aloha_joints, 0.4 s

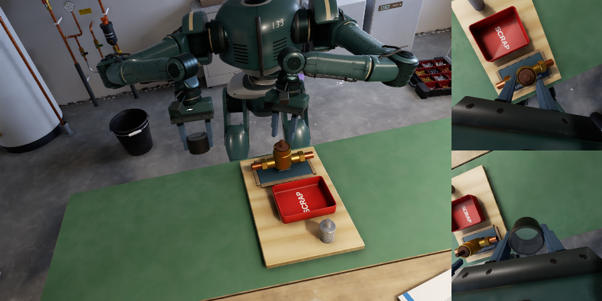R joints 95 47 -79 109 -96 93 -124, 486 -188 203, 29 3 -96, 8 -100 -1, 57. L joints 83 29 -72 116 -105 95 57, 425 45 160, 27 -15 -95, -44 -90 1, 40. Torso joints 333. Base. Camera 1154 -6 777, -73 -12 -67, -4 99 -14
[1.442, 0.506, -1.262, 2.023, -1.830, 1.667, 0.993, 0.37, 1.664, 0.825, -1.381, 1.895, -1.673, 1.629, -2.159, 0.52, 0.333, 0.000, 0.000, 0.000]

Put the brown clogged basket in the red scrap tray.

[1.404, 0.504, -1.295, 2.007, -1.881, 1.628, 0.971, 0.27, 1.664, 0.825, -1.381, 1.896, -1.673, 1.629, -2.159, 0.41, 0.333, 0.000, 0.000, 0.000]
